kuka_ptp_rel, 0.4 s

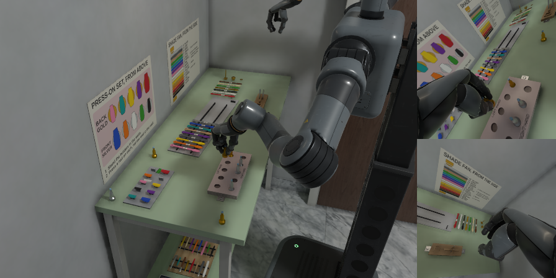R joints 77 132 -79 121 -84 51 -155, 436 -423 353, -1 0 -100, 97 -25 0, 22, tips 17 28 124, 25 66 125, 6 66 124, -13 40 66. L joints -4 75 -43 141 11 -48 54, 397 182 101, 3 -1 -100, -92 39 -3, 3, tips 17 -36 123, 24 -55 124, 6 -56 124, -14 -42 57. Torso joints 739. Base. Camera -5 1107 790, 38 -75 -54, -89 -45 0

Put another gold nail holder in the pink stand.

R: PTP_REL {A1 -0.11, A2 -0.04, A3 -0.12, A4 0.00, A5 -0.10, A6 -0.20, A7 0.04}
R: GRIP(21.9)
L: PTP_REL {A1 -1.91, A2 -3.44, A3 -2.94, A4 -5.29, A5 -5.66, A6 3.67, A7 0.24}
L: GRIP(0.0)
L: SET_thumb({thumb_x -1.0, thumb_y 1.9, thumb_z 0.7})
L: SET_middle({middle_x 0.0, middle_y -1.1, middle_z 0.8})
SET_torso({t1 1.1})
